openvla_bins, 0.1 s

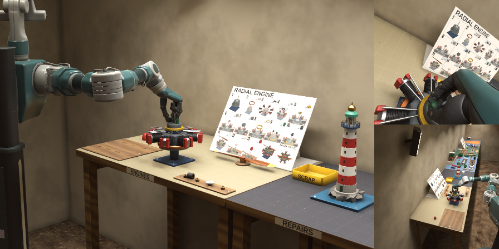R -65 -25 2205, 0 96 27, 87 -13 47, 5, tips 15 35 124, 24 55 126, 6 54 125, -10 43 56, -22 42 51. Base. Camera 1433, 0 -98 -22

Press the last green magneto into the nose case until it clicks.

128 128 128 128 128 128 0 128 128 128 128 128 128 128 128 128 128 128 128 128 128 128 128 128 128
